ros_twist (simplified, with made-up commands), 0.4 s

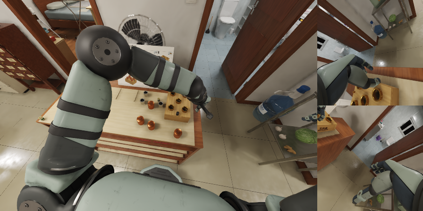R 345 -462 287, 1 0 -100, 100 -4 1, 81, tips 13 -10 103, 18 89 104, 3 90 105, -11 90 102. L 463 -141 164, 1 1 -100, -75 66 0, 17, tips 13 -19 105, 13 -59 105, 6 -36 62, -9 -33 55. Base. Head 11 54. Camera 125 10 614, 57 11 -81, 19 -98 0

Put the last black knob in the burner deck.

right_twist: {linear: {x: 0.000, y: 0.002, z: 0.001}, angular: {x: 0.00, y: 0.00, z: 0.00}}
right_gripper: {position: 0.081}
right_thumb: {thumb_x: 0.000, thumb_y: 0.000, thumb_z: 0.000}
right_index: {index_x: 0.000, index_y: 0.000, index_z: 0.000}
right_middle: {middle_x: 0.000, middle_y: 0.000, middle_z: 0.000}
right_ring: {ring_x: 0.000, ring_y: 0.000, ring_z: 0.000}
left_twist: {linear: {x: 0.042, y: 0.217, z: -0.026}, angular: {x: 0.00, y: 0.00, z: 0.59}}
left_gripper: {position: 0.014}
left_thumb: {thumb_x: -0.002, thumb_y: 0.004, thumb_z: 0.001}
left_index: {index_x: -0.002, index_y: -0.003, index_z: 0.001}
left_middle: {middle_x: 0.000, middle_y: 0.000, middle_z: 0.000}
left_ring: {ring_x: 0.000, ring_y: 0.000, ring_z: 0.000}
cmd_vel: {linear: {x: 0.000, y: 0.000}, angular: {z: 0.000}}
head: {pan: 0.00, tilt: 0.00}
